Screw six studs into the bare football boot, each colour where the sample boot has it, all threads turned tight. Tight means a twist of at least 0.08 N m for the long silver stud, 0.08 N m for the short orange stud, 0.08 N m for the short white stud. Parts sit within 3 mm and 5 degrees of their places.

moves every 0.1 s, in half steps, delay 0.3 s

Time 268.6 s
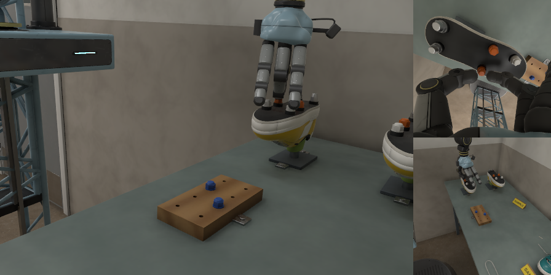C517 R541530429500600499484499401015t500480658i530624658m500518661r470624657e463378453

R500502500502402499500
R500504500500402500500
R500504500500402500500
R501504502500400500500
R500502500500426500500
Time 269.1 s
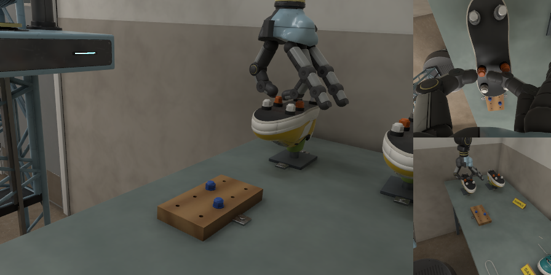C517 R541531429500600500570500428015t500480658i530624657m500518661r470625657e463376442

R499502498501466502500
hold
R500500500
hold
hold
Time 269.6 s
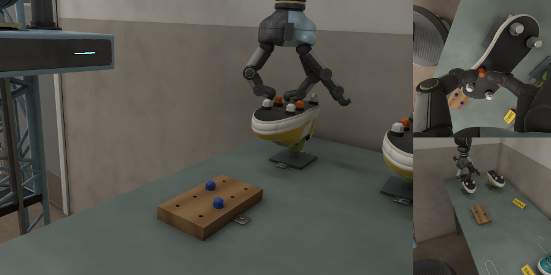C517 R541532430500600500599500483015t500480658i530624657m500518661r470625657e464376433

Rt500502500m500497499
R500500500500504500500t500505500m500494499
R500500500500514500500m500495500
R500500500500530500500t500504500m500495500
R500500500500560500500t500500499m500499499r500499501
R499500498500588500500t500501498i500496503m500496497r500496504
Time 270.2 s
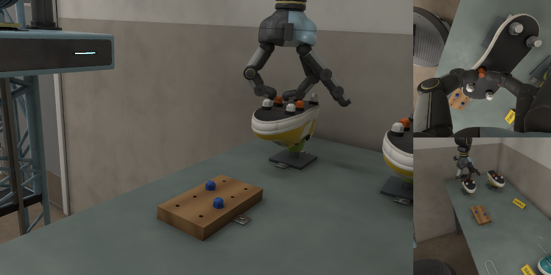C517 R541532429499600500598500480009t500482658i530624657m500515660r470625657e464376433

R499502498500600500500i500493506r500493506
R499502498500602500500t500503499i500492506m500495498r500493506e500506551
R497500500500602500500t500504499i500492506m500495498r500493506
R498500501500602500500t500505498i500492506m500494497r500492506
R497502500498602501500i500492505r500492506
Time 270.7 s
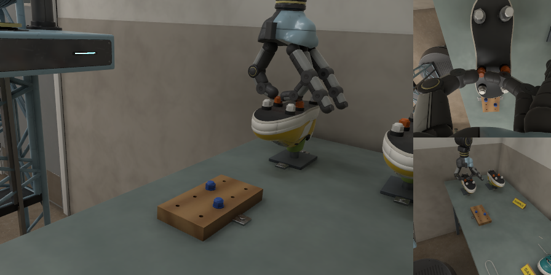C517 R541532429500600500562500422008t500482657i530620661m500514659r470620661e464377440

R499502498498602501500i500492505m500493497r500494505
R500502500500602500500i500492505r500494504
R499502498500600500500i500492505r500497502
R499502498498598501500i500492504
R498502501498596501500i500491504
